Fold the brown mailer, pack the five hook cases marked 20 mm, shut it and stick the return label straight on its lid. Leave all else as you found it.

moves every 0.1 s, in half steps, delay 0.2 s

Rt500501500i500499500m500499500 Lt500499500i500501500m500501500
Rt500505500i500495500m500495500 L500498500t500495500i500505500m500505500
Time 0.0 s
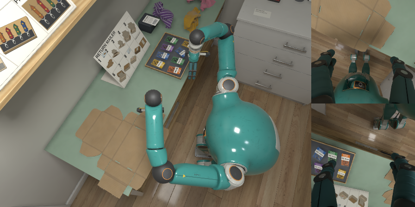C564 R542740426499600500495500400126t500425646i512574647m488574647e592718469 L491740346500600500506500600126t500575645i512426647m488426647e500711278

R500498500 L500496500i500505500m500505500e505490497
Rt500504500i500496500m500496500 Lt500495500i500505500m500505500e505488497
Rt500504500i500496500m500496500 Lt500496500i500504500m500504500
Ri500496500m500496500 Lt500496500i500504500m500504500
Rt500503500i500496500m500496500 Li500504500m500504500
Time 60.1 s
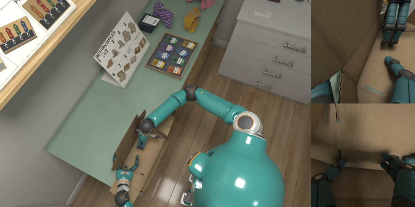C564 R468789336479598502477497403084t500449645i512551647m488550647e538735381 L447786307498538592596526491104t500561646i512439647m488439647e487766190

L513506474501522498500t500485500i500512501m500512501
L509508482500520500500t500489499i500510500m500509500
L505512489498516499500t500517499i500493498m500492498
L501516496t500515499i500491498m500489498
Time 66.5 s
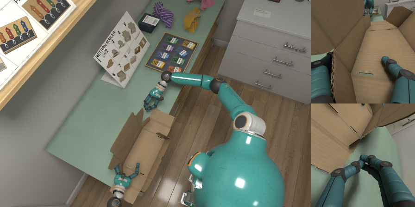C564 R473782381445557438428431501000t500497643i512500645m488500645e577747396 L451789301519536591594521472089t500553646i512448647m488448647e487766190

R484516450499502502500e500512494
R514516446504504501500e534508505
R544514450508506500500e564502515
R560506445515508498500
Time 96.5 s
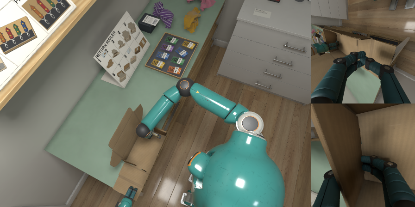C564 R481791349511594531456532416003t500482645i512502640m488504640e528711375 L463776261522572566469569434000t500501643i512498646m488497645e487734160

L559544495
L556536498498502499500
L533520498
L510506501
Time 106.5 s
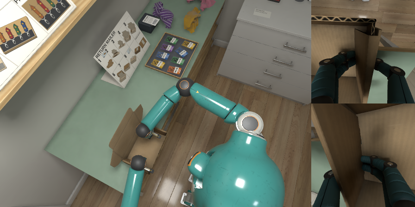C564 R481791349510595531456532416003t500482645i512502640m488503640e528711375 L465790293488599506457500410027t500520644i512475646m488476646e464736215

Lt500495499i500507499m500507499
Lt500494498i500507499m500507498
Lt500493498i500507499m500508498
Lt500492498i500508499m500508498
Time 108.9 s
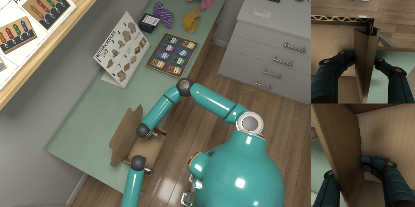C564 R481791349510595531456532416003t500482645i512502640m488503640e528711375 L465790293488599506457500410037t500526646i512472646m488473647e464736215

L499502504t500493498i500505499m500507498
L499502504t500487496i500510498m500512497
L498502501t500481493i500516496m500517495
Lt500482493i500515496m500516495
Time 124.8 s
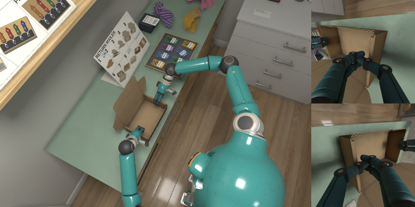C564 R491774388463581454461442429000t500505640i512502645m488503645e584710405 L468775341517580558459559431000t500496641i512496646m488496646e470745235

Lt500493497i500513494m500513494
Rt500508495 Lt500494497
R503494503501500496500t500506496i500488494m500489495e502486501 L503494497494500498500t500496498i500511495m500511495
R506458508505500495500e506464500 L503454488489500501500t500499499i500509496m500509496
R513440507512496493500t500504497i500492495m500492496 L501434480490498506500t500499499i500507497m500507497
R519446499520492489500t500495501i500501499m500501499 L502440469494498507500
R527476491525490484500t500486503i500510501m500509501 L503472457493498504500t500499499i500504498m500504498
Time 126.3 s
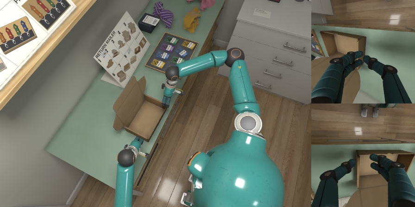C564 R509761382491599487463485408041t500470646i512527647m488529647e586694404 L468757316508589546457544421004t500511645i512490646m488490646e463734220

R522502485 L503492395493500502500
L503496395491498502500
L501496395491498504500
L501496395493500502500t500505500i500495500m500495500
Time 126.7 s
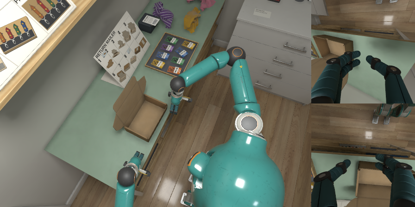C564 R519760375500600501467501406059t500461645i512537647m488537647e586692404 L468754294504591541457539419015t500517646i512485646m488485647e464730201

L501498393493500502500
L503500393493498502500
L503500395493498502500t500501500
L501500395493498502500t500504500i500495500m500495500
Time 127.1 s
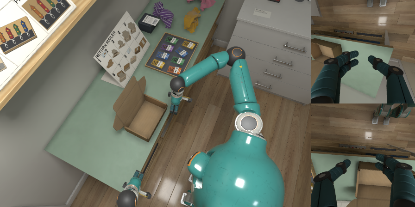C564 R519761375500600500467500406059t500461645i512537647m488537647e586692404 L468753267500593536457533416025t500522646i512480647m488480647e474723173

L501500395t500504500
L501502409496500501500e583426420
L502502430495500503500e570426446
L502502445e555456465
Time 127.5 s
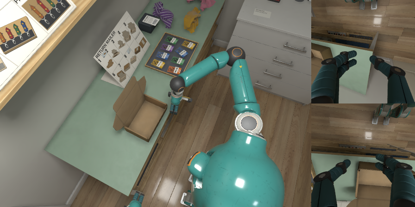C564 R519761375500600500467500406059t500461645i512537647m488537647e586692404 L468753244498594533457529414033t500525646i512476647m488475647e491710153

L501502451496500501500e541502471
L501504463
L500502484
L499500498
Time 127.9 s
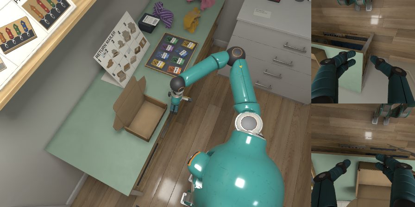C564 R519761375501600500467500406059t500461645i512537647m488537647e586692404 L468753232497595531457526414034t500526646i512475647m488475647e500707146

R499500502
hold
B501499500
B502495500
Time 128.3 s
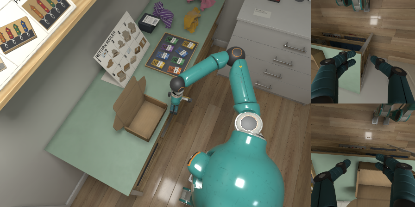C564 R519761375501600500467500406059t500461645i512537647m488537647e586692404 L468753232497595530457526414034t500526646i512475647m488475647e500707146

B504491500
B506487500
B508483500
B510479500
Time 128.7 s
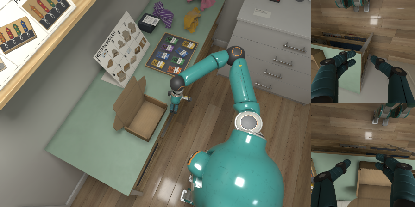C564 R519760378501600500467500406059t500461645i512537647m488537647e586692408 L468753234497595530457526413034t500526646i512475647m488475647e500707150

B511476500
B512473500
B513470500
B515468500
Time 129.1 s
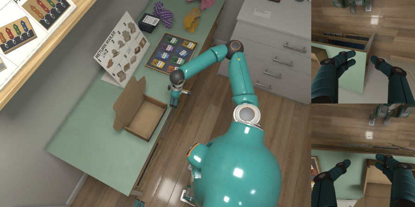C564 R519761388501600500467500406059t500461645i512537647m488537647e586692419 L468753245497595530457526413034t500526646i512475647m488475647e501707161

B516466500
B517464500
B517463500
B517462499
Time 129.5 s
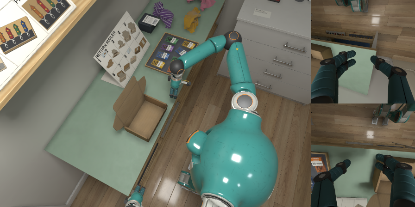C564 R519761404501600500467500406059t500461645i512537647m488537647e586692435 L468753261497595530457526413034t500526646i512475647m488475647e501707178

B517462499
B517462500
B517463500
B517464500
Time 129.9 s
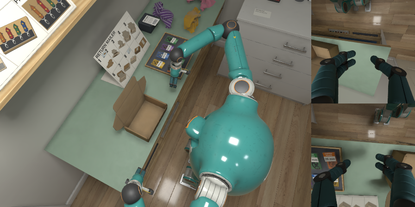C564 R520761423501600500467500406059t500461645i512537647m488537647e587692454 L469753279497595530457526414034t500526646i512475647m488475647e501707196

B516466500
B515468500
B514470500
B512472500
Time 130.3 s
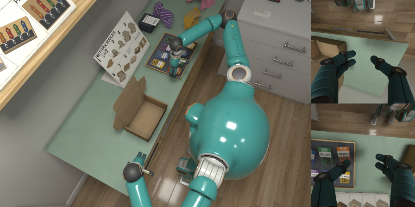C564 R520761440501600500467500406059t500461645i512537647m488537647e587692470 L469753296497595530457526413034t500526646i512475647m488475647e501707213

B511475500
B510479500
B508483500
B506486500
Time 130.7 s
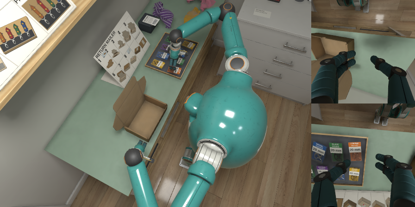C564 R520761453501600500467500406059t500461645i512537647m488537647e587692482 L469753309497595530457526413034t500526646i512475647m488475647e501707225

B504490500
B503494500
hold
hold
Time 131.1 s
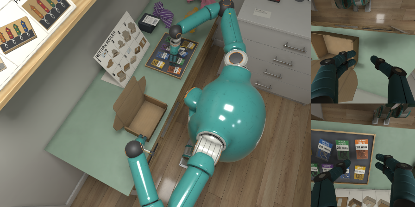C564 R520761459501600500467500406059t500461645i512537647m488537647e587692487 L470753315497595530457526413034t500526646i512475647m488475647e502707230

hold
hold
hold
hold
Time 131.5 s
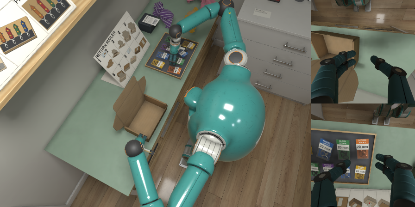C564 R520761459501600500467500406059t500461645i512537647m488537647e587692487 L469753315497595530457526414034t500526646i512475647m488475647e501707230

hold
R499540502
R499582504500502500500
R501596504
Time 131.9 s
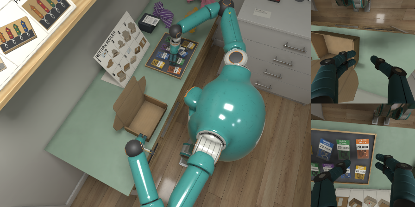C564 R520761459500600500467500406059t500461645i512537647m488537647e587693488 L469753315497595530457526414034t500526646i512475647m488475647e502707230

R501586504499502502500
R501572502
R500556500
R500540500
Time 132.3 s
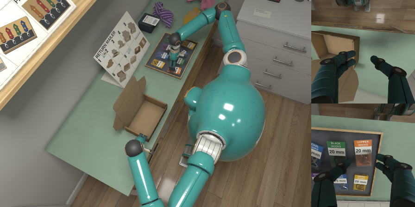C564 R520781460501600500465500406059t500461645i512537647m488537647e584702489 L469753316497595530457526413034t500526646i512475647m488475647e501707230

R500528500
R500514500
Rm500502500
hold
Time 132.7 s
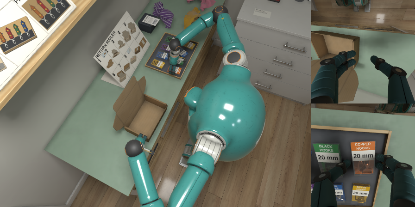C564 R520789460500600500466500406058t500461645i512537647m488536647e583705489 L469753316497595530457526414034t500526646i512475647m488475647e502707230

Rt500504500i500496500m500496500
Rt500505500i500495500
Rm500496500
Rt500505500i500495500
R500500500t500501500i500499500m500499500
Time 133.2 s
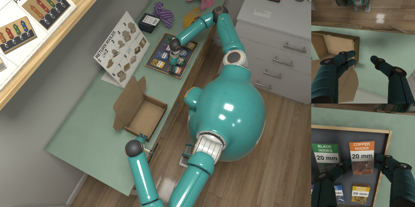C564 R520789460500600500466500406055t500462645i512536647m488534646e583705489 L469753315497595530457526413034t500526646i512475647m488475647e502707230

R500484500t500510499i500493499m500493499
R500466500t500519496i500486497m500486497e504476499
R500470500t500520495i500485497m500484497
Rt500517495i500486497m500485497
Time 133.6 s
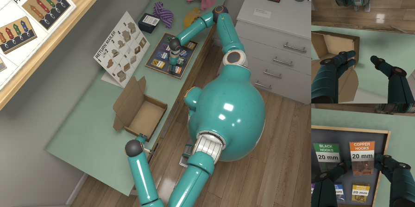C564 R520785460500600500465500406051t500465646i512534647m488533646e584703489 L469753316497595530457526413034t500526646i512475647m488475647e501707230

Rt500517496
Rt500516497
R499492498t500515497i500487498m500486498
R492456483502502501500i500488498m500487498
R484422467502504501500t500515497
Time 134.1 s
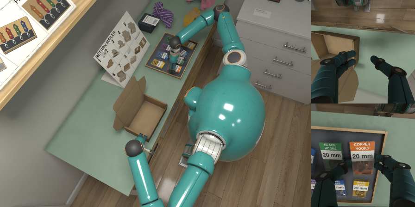C564 R520784460500600500465500406051t500465645i512533646m488533646e584701489 L469753316497595530457526413034t500526646i512475647m488475647e501707230

R480416451500504500500t500514497i500489498m500488498
R480432441501504498500
R480454428501506498500i500490498
R478474418500508500500
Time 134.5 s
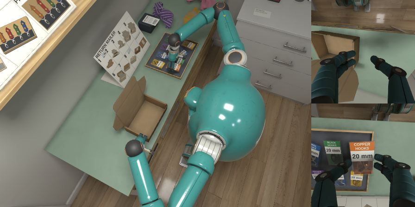C564 R517770454499600500463500407051t500465645i512533646m488533647e581697488 L469753315497595530457526414034t500526646i512475647m488475647e502707230

R479486406498508499500e424496476
R479490397500508500500t500513498
R479492393500508500500
R477494393500508500500
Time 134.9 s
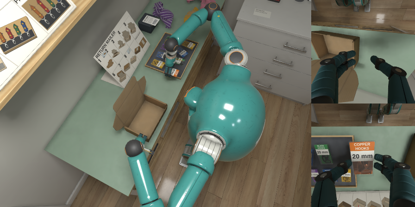C564 R512763433500600500458500409051t500465645i512533646m488533647e562695482 L469753316497595530457526413034t500526646i512475647m488475647e502707230

R471496397500506500500m500489498
R464498402498506499500e411500437
R453500405e417500431
R443502411
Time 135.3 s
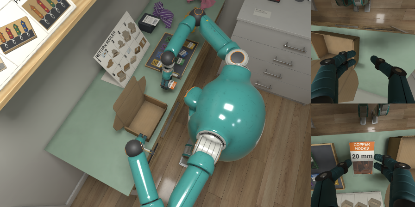C564 R507762413500600501453501412051t500465646i512533646m488532647e547696474 L469753315497595530457526413034t500526646i512475647m488475647e501707230

R436502415
R433506416
R436510413
R441514410
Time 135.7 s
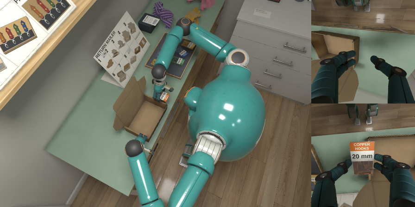C564 R492762391501600500452500412051t500465646i512533646m488532647e525698453 L469753315497595530457526413034t500526646i512475647m488475647e501707230

R445520417e457512410
R450528431
R462542457
R474560483
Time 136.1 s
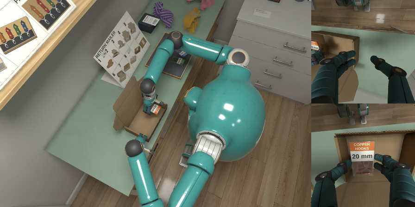C564 R479766372501600500452501412051t500465646i512533646m488532647e516701433 L469753315497595530457526413034t500526646i512475647m488475647e502707230

R482580497
R489590501
R496560499
R498520499
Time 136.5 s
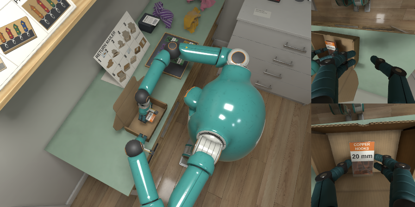C564 R474781368501600500452500412051t500465646i512533646m488532647e514712428 L469753316497595530457526413034t500526646i512475647m488475647e501707230

hold
hold
R502508501
R500516500
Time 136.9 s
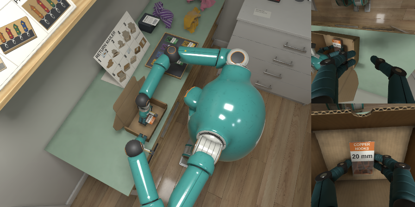C564 R473786368500600500452500412051t500465646i512533646m488532647e514713428 L469753315497595530457526413034t500526646i512475647m488475647e502707230

R500518500
R500516500e499502496
R500510500
Rt500510498i500493499m500492499
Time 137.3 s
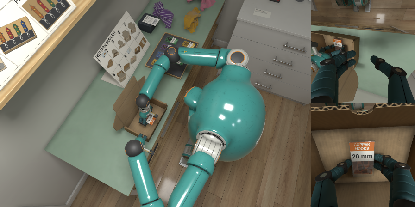C564 R474789368500600500452500412051t500465646i512533646m488532647e514715428 L469753315497595530457526413034t500526646i512475647m488475647e502707230

Rt500504500i500498500m500498500
Rt500499500i500501500m500501500
Rt500498500i500502500m500503500
Rt500497500i500503500m500504500
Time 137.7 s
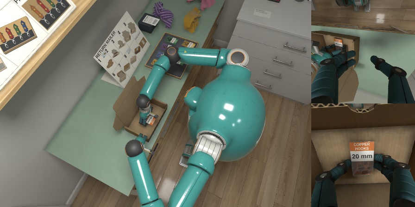C564 R474789368500600500452500412053t500463646i512534646m488533646e514714428 L469753316497595530457526413034t500526646i512475647m488475647e502707230

Rt500497500i500504500
Rm500504501
Ri500503500
R500498500i500503500m500504501
R500470500i500501500m500505501
R502436501t500501500
R512410503
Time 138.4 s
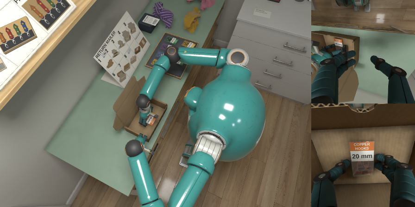C564 R474789368500600500452500412061t500460646i512538646m488537647e514713428 L469753316497595530457526413034t500526646i512475647m488475647e502707230

R521404508m500500499
R531420523e512448534
R541446542e520458551
R547468566
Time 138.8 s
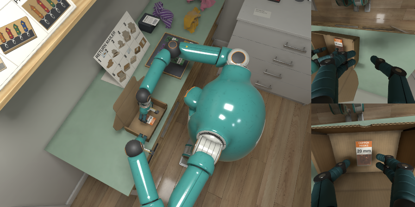C564 R477770369500600500452500412061t500460646i512538646m488539647e516702434 L469753315497595530457526414034t500526646i512475647m488475647e502707230

R552480584
R559490592
R563494591
R564498587
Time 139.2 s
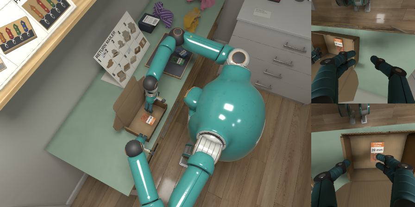C564 R486763382500600500452499412061t500461646i512538646m488538646e522698447 L469753315497595530457526414034t500526646i512475647m488475647e502707230

R564500585e571488577
R560500588
R550500592
R541502596501498498500
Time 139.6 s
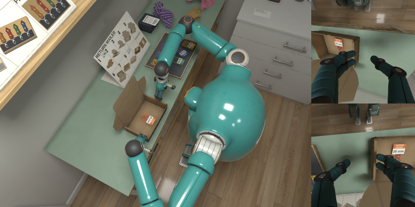C564 R502763404499600500452499412061t500461646i512538646m488538646e541696470 L469753316497595530457526414034t500526646i512475647m488475647e502707230

R536502600
R531502601502496501500
R529502603
R528502607501498498500e594488529
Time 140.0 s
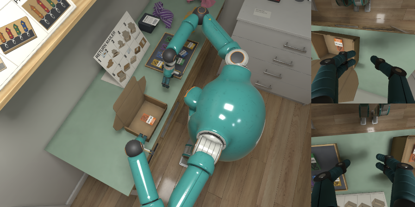C564 R512763425500600500453500412061t500461646i512538646m488538646e562696482 L469753316497595530457526414034t500526646i512475647m488475647e502707230

R526504606501498498500e591486522
R524506604500496500500e583490516
R526508604
R527510602500498500500
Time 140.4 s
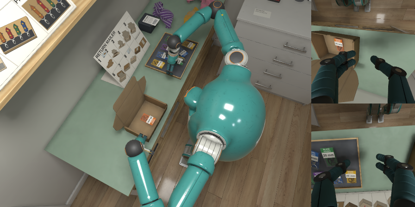C564 R517763445500600500455500411061t500461646i512538646m488538646e578694487 L469753316497595530457526414034t500526646i512475647m488475647e502707230

R525512600
R526530596
R525540587
R515528554
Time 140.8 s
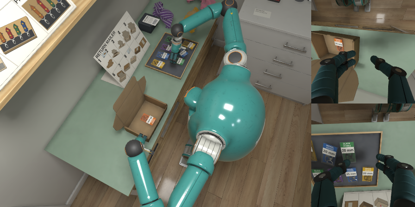C564 R524766470500600499456499410061t500461646i512538646m488538646e596694488 L469753315497595530457526414034t500526646i512475647m488475647e501707230

R506510518
hold
hold
hold
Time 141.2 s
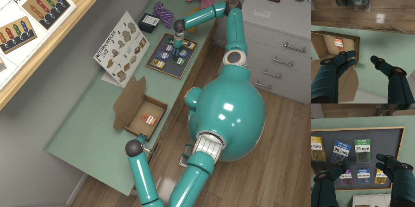C564 R527771480500600500457500410061t500461646i512538646m488538646e598694488 L469753316497595530457526413034t500526646i512475647m488475647e501707230

hold
R500538500
R500574500
R500576500
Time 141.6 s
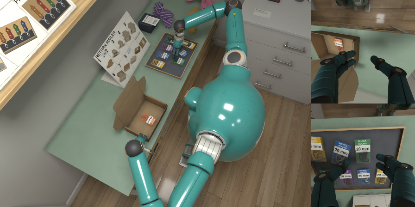C564 R527774480500600500456500410061t500461646i512538646m488538646e598695488 L469753315497595530457526414034t500526646i512475647m488475647e501707230

R500556500e485516502
R500538500
R500524500
R500514500
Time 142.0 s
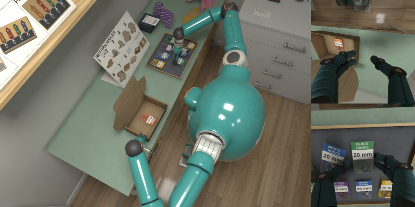C564 R527787480500600500457500410061t500461646i512538646m488538646e594700489 L469753316497595530457526413034t500526646i512475647m488475647e502707230

hold
hold
Rt500504500i500496501m500496501
Rt500505500i500495501m500495501
Ri500495500
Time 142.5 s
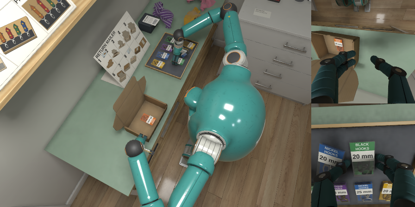C564 R527789480500600500456500410061t500461646i512538646m488538646e594701489 L469753315497595530457526414034t500526646i512475647m488475647e502707230

Rt500505500i500495500m500495500
R501502502i500495500m500495500
R502484501t500509498i500494499m500493499
R502468501t500517495i500487497m500487497
